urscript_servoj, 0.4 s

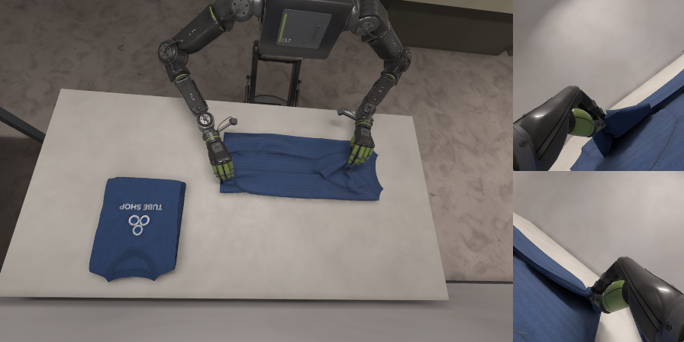R joints 23 55 -43 100 -34 -7 90, 567 -224 857, 64 31 -70, 64 30 71, 0, tips 15 33 124, 20 47 124, 4 45 124, -13 47 121, -28 49 110. L joints -7 55 -21 120 -49 -22 95, 490 250 884, 77 -18 -62, -60 16 -79, 0, tips 14 -38 125, 21 -50 126, 3 -49 126, -12 -47 122, -28 -48 109. Torso joints 386. Base. Camera 833 -206 1740, -31 9 -95, -2 99 10
servoj([0.3989, 0.9560, -0.7507, 1.7455, -0.5867, -0.1144, 1.5792]) # right
rq_move(255) # right
set_thumb([0.015, 0.033, 0.124]) # right
set_index([0.020, 0.047, 0.124]) # right
set_middle([0.004, 0.045, 0.124]) # right
set_ring([-0.013, 0.047, 0.121]) # right
set_little([-0.028, 0.049, 0.110]) # right
servoj([-0.1164, 0.9554, -0.3632, 2.0911, -0.8611, -0.3872, 1.6599]) # left
rq_move(255) # left
set_thumb([0.014, -0.038, 0.125]) # left
set_index([0.021, -0.050, 0.126]) # left
set_middle([0.003, -0.049, 0.126]) # left
set_ring([-0.012, -0.047, 0.122]) # left
set_little([-0.028, -0.048, 0.109]) # left
set_torso([0.386])
set_base([0.000, 0.000, 0.0000])

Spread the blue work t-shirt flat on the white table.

servoj([0.4008, 0.9842, -0.7893, 1.7661, -0.5688, -0.1393, 1.5767]) # right
set_thumb([0.017, 0.050, 0.118]) # right
set_index([0.020, 0.038, 0.120]) # right
set_middle([0.005, 0.043, 0.123]) # right
servoj([-0.1825, 0.9754, -0.3733, 2.1112, -0.8772, -0.4109, 1.6664]) # left
set_thumb([0.017, -0.059, 0.117]) # left
set_index([0.020, -0.038, 0.121]) # left
set_middle([0.004, -0.043, 0.122]) # left
set_ring([-0.012, -0.048, 0.122]) # left
set_base([0.000, 0.000, -0.0001])
